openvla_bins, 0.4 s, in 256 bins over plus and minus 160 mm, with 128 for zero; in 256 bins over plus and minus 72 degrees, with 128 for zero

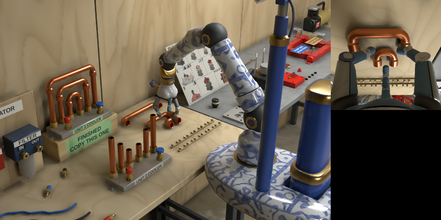R 10 14 2128, 0 88 48, 94 -16 29, 56, tips 0 -36 147, 31 18 147, -31 18 146. Base. Camera 1053, 0 -88 -47

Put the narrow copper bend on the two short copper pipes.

128 130 127 128 128 128 102 128 128 128 128 128 128 128 128 128 128 128 128
